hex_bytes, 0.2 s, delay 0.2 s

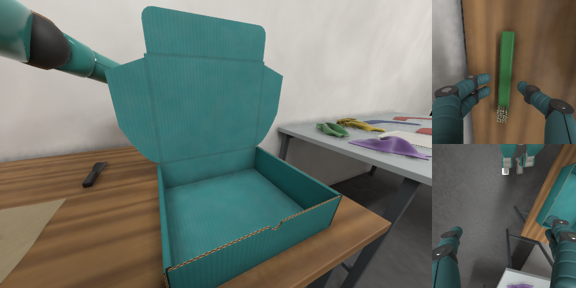R 268 -100 -30, 0 100 0, -69 0 72, 126, tips 0 -75 146, 12 74 147, -12 74 147. L -261 236 635, 4 99 14, 35 11 -93, 40, tips 0 29 146, 12 -28 146, -12 -28 146. Base. Head 46 22. Camera 1075, 0 38 93, 100 0 0

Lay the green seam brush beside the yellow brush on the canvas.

8008008008008008000008008008008008008008008008007FE8078168027F680FC2A800800800800800800800800800800800800800800
